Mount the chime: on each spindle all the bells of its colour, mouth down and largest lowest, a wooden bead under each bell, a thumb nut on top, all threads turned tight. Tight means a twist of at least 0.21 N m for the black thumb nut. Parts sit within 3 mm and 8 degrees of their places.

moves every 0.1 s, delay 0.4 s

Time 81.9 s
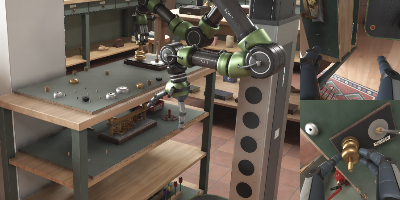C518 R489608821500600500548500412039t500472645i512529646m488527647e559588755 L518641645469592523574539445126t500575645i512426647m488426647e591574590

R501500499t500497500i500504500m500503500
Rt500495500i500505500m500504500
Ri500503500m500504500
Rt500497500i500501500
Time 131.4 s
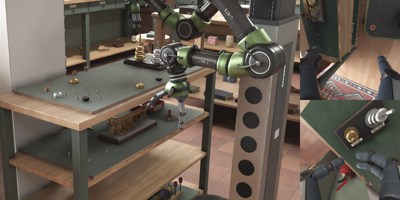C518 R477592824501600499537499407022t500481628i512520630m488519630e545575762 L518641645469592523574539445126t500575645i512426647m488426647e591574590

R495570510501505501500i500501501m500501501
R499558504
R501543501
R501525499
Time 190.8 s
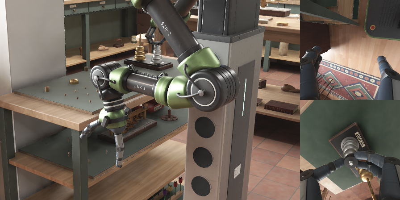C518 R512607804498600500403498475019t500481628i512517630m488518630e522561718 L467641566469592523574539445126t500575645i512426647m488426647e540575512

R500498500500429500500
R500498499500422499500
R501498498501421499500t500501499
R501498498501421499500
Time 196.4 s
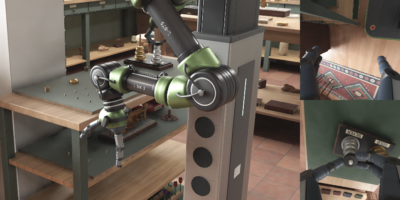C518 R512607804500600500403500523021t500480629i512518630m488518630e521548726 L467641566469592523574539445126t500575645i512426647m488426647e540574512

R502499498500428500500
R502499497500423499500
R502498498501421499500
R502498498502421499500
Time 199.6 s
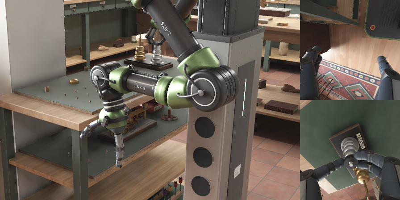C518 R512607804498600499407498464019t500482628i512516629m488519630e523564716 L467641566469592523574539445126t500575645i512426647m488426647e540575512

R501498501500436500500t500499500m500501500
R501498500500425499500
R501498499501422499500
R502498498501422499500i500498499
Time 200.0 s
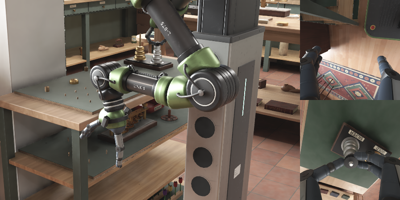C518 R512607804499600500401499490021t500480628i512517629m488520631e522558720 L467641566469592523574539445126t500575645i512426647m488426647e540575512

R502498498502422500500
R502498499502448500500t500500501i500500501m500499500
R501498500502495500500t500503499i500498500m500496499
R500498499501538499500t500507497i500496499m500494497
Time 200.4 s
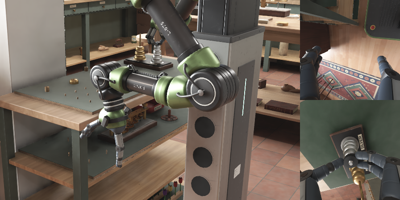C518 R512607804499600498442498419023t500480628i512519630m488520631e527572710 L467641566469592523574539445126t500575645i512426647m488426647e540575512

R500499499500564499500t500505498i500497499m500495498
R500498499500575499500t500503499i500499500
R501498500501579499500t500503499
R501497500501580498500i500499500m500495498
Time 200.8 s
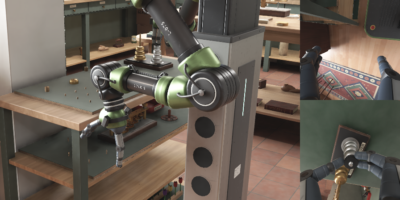C518 R512607804499600499465499406020t500481628i512517629m488520630e529575708 L467641566469592523574539445126t500575645i512426647m488426647e540575512

R502498500500580498500t500505497i500497498m500494497
R502497499500553498500t500502499i500498499m500497499
R502497499500506498500t500499500i500499500m500501501
R502497499500463499500i500501500m500503501
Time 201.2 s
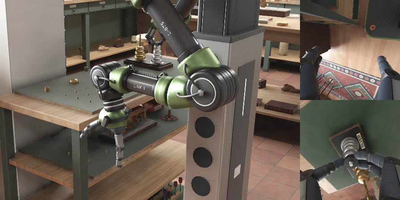C518 R512607804498600499407498464020t500481628i512517630m488519630e523564717 L467641566469592523574539445126t500575645i512426647m488426647e540575512

R501497499500437500500t500499500
R501498499500426499500
R501498498501422499500i500498499m500500499
R502499498501421499500m500499500
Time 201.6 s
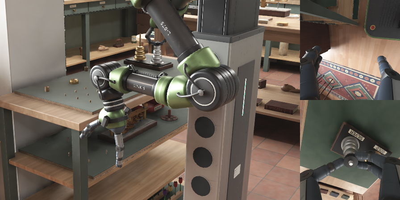C518 R512607804499600500401499490021t500480628i512518630m488519630e522558720 L467641566469592523574538445126t500575645i512426647m488426647e540575512

R502498498502421500500
R501498499502435500500
R501498500502458500500
hold
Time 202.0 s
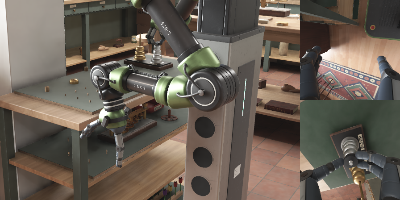C518 R512607804499600498442498418023t500479628i512519630m488520630e527572710 L467641566469592523574539445126t500575645i512426647m488426647e540574512

R500498499501493500500t500501500
hold
Rm500500499
R501499499500504500500t500500501i500500501m500499500
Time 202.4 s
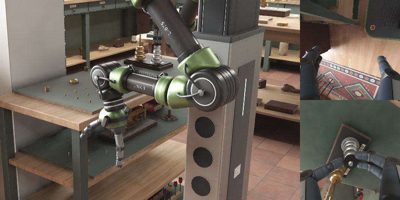C518 R512607804500600499496500400023t500479628i512518630m488520631e531577707 L467641566469592523574539445126t500575645i512426647m488426647e540575512

R500499499500525500500t500502500i500498500m500497499
R499499499499549500500t500504498i500497499m500495498
R499499499500567500500t500503499i500498499m500496499
R499498500500575499500t500503498
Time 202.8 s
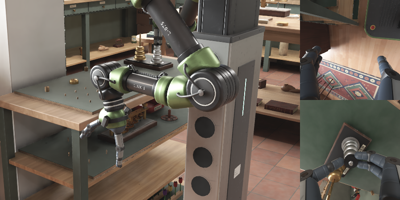C518 R512607804500600500497500400022t500480629i512518630m488520630e531577707 L467641566469592523574539445126t500575645i512426647m488426647e540575512

R500498500501578499500t500504498i500498499m500497499
R500497499501579498500t500505498i500497499m500496498
R500497500501580498500t500505498i500496498m500495498
R501497499500572498500t500504498i500496499m500497499
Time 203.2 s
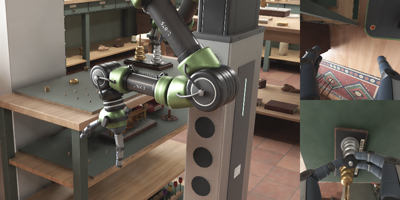C518 R512607804499600498439498421020t500481628i512517630m488519630e526572711 L467641566469592523574539445126t500575645i512426647m488426647e540575512

R501497499500531498500t500501499i500499499m500499500
R501497499500483499500t500499500i500501500m500502501
R500497499500446499500m500502500
R500497499500429500500m500502500
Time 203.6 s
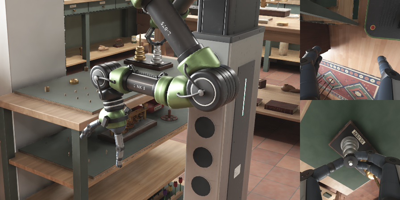C518 R512608804498600500400498495019t500481628i512517630m488517630e522557721 L467641566469592523574539445126t500575645i512426647m488426647e540575512

R501498498500424499500
R501498498501422499500
R501498498502422499500
R501498499502425500500
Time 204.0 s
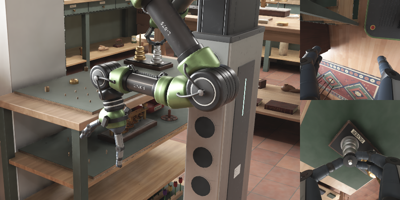C518 R511607804499600499408498461023t500479628i512519630m488519630e523564717 L467641566469592523574539445126t500575645i512426647m488426647e540575512

R501498500502446500500t500501499
R501498500502470500500
hold
hold
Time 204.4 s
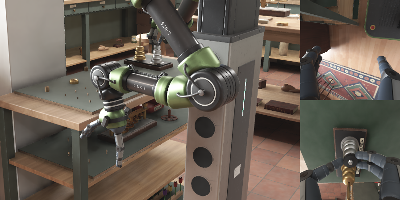C518 R511607804500600498471498404023t500479628i512519630m488519630e529575708 L467641566469592523574539445126t500575645i512426647m488426647e540575512

R500499499500499500500t500501500i500498499
hold
hold
Rt500503499i500496499m500497499
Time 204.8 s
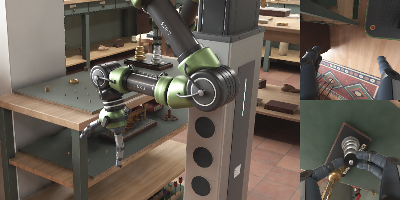C518 R511607804500600500497500400023t500480628i512520630m488520630e531577707 L467641566469592523574539445126t500575645i512426647m488426647e540575512

Rt500508496i500492497m500492497
Rt500512493i500489495m500489495
Rt500511494m500491496
R501498499500504500500t500511494i500489495m500490496
R501498499500511500500
R501498499500518500500
R501498499501522500500t500512494
R501498499501524500500t500514492i500488494m500488494
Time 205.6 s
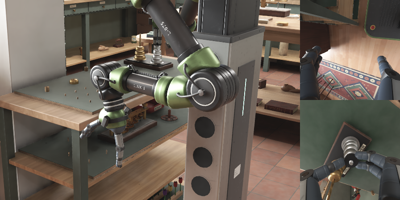C518 R511607804500600500497500400018t500482627i512518630m488517629e531577707 L467641566469592523574539445126t500575645i512426647m488426647e540575512

R500498499501525500500t500515491i500487494m500486493
R500498499500525500500t500516490i500486493
R500498499500525500500
R500498499500522500500
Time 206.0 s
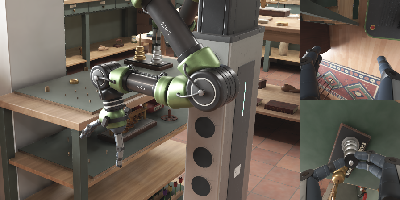C518 R512607804500600500478500402018t500483627i512517630m488518630e529576708 L467641566469592523574539445126t500575645i512426647m488426647e540575512

R500498499500517499500
R500498499500512499500
R500498499500510500500
R500498499501509500500
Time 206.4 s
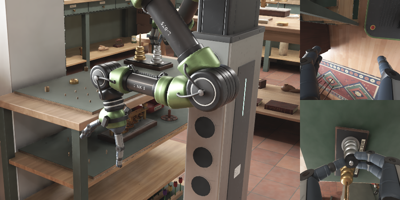C518 R512607804499600500453499412017t500483627i512517629m488518630e527574709 L467641566469592523574539445126t500575645i512426647m488426647e540575512

R500498499501509500500
R500498499500509500500
R500498499500508500500
R500498499500508500500
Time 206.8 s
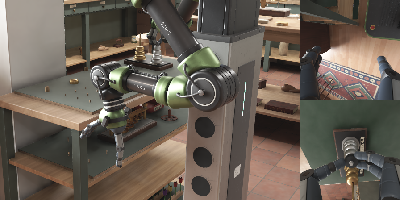C518 R512607804500600500441500420017t500483627i512517629m488518630e526572710 L467641566469592523574539445126t500575645i512426647m488426647e540575512

R500498499500508500500
R500498499500509500500
R500498499500509500500
R500498499500512499500
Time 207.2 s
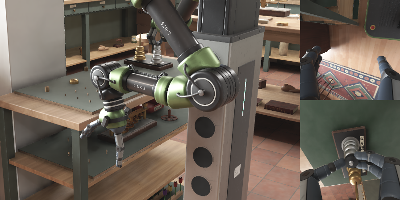C518 R512607804500600500434500425017t500483627i512517629m488518630e526571711 L467641566469592523574539445126t500575645i512426647m488426647e540575512

R500498499500516499500
R500498499500521499500
R500498499500523500500t500515491i500487494m500485492
R500498499501522500500
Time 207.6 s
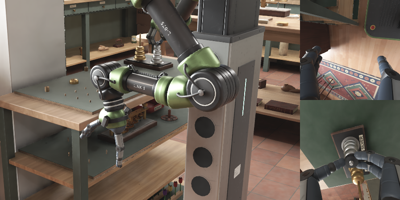C518 R512607804499600500427499432017t500483627i512517629m488518630e525570712 L467641566469592523574539445126t500575645i512426647m488426647e540575512

R500498500501517500500
R500498500500513500500
R500498500500510500500
R500499499500498500500
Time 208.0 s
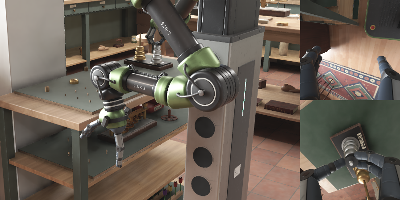C518 R512607804500600500414500449017t500483627i512517629m488518630e523566715 L467641566469592523574539445126t500575645i512426647m488426647e540575512

hold
hold
hold
hold
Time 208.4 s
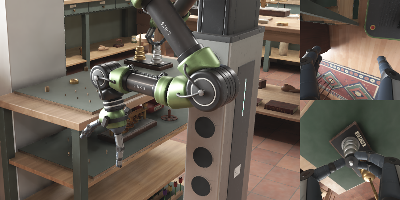C518 R512607804500600500408500461017t500483627i512517630m488518630e523564716 L467641566469592523574539445126t500575645i512426647m488426647e540575512

hold
R500498499500507500500
R500497499500515500500
R500497499500521499500
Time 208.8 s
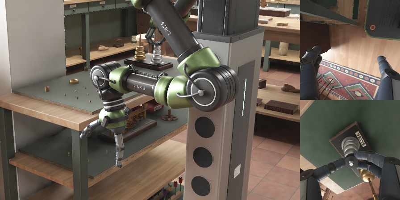C518 R512607804500600500410500457017t500483627i512517630m488517629e523565715 L467641566469592523574539445126t500575645i512426647m488426647e540575512

R500497499500523499500
R500497499500520499500
R500497499501515500500
R500499499500494500500
hold
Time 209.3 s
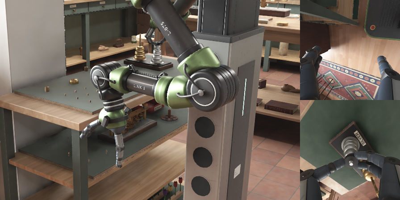C518 R512607804500600500404500471017t500483627i512517630m488517630e522562718 L467641566469592523574539445126t500575645i512426647m488426647e540575512

R500498499500491500500
hold
hold
hold
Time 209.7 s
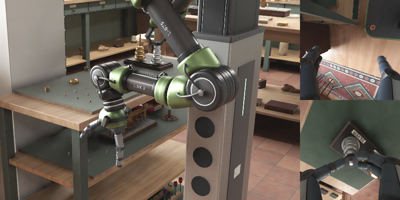C518 R512607804500600500402500479017t500483627i512517630m488517629e522561718 L467641566469592523574539445126t500575645i512426647m488426647e540575512

R500498499500507500500
R500498499500514500500
R500497499500519500500
R500497499500521500500
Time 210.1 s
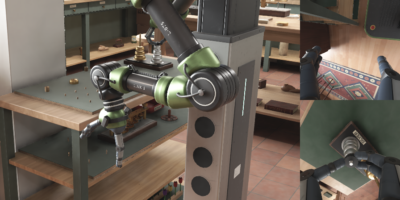C518 R512607804500600500403500474017t500483627i512517630m488517629e522561718 L467641566469592523574539445126t500575645i512426647m488426647e540575512

R500497499500522500500
R500499499500497500500
hold
hold
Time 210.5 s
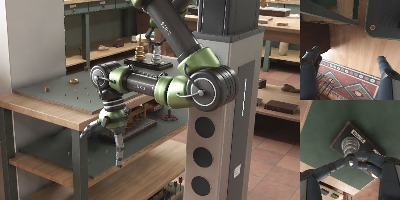C518 R512607804500600500400500491017t500483627i512517630m488517629e522558721 L467641566469592523574539445126t500575645i512426647m488426647e540575512

hold
hold
hold
hold
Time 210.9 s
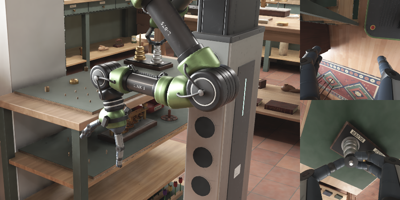C518 R512607804500600500401500489017t500483627i512517630m488517629e522558720 L467641566469592523574539445126t500575645i512426647m488426647e540575512

hold
Rt500514492m500487493
Rt500512493i500489494m500489494
Rt500505497i500495498m500495498
Rt500499500i500500501m500500501
Rt500498500i500502500m500502500
Rt500498500i500503500m500503500
Rt500498499i500503499m500503499
Rt500498500
Rt500499500i500501500
Rt500499501i500502500m500502500
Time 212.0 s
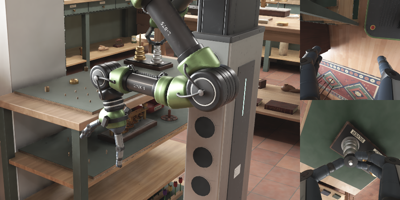C518 R512607804500600500401500488021t500480627i512519630m488518630e522558720 L467641566469592523574539445126t500575645i512426647m488426647e540575512

Rt500499502i500502501m500502501
R500498498t500498502
hold
R500497498t500502501i500498500m500498501
R500492496t500503499i500497499m500498499
R499484493500499500500t500501500i500498500m500499500
R492482483500496500500t500505498i500496499m500496499
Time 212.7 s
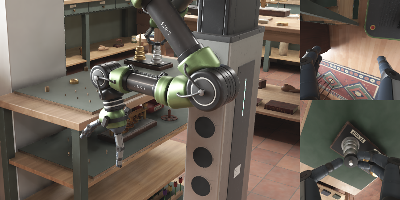C518 R512607804500600500401500488029t500477629i512522631m488522630e522558720 L467641566469592523574539445126t500575645i512426647m488426647e540574512

R484484471500491500500t500501501i500499501m500499501
R471492458500485500500t500504498i500497499m500497499
R460499448500480500500t500499501i500500501m500500501
R450506442500477500500
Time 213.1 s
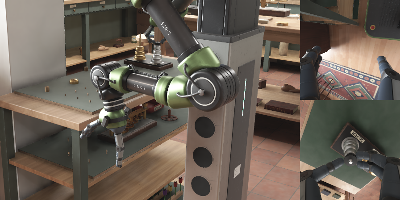C518 R511604802500600500401500487024t500479629i512520630m488520630e521560719 L467641566469592523574539445126t500575645i512426647m488426647e540574512

R444510441500476500500
R441513441500476500500
R439514443500477500500
R438515444500477500500
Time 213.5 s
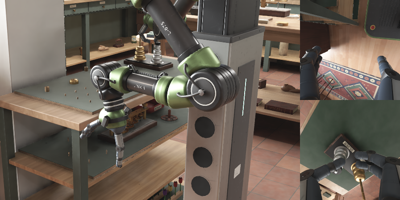C518 R500603787500600500405500468021t500481629i512519631m488519631e518573707 L467641566469592523574539445126t500575645i512426647m488426647e540575512

R438515445500477500500
R438515445500476500500
R438516445500476500500
R437516445500476500500
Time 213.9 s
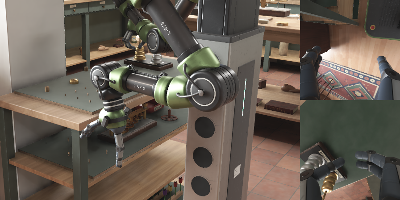C518 R481607768500600501417500444022t500480629i512519631m488519631e513582692 L467641566469592523574539445126t500575645i512426647m488426647e540575512

R437516445499476500500
R437516446499476501500
R437515446499476501500
R437515446500476501500
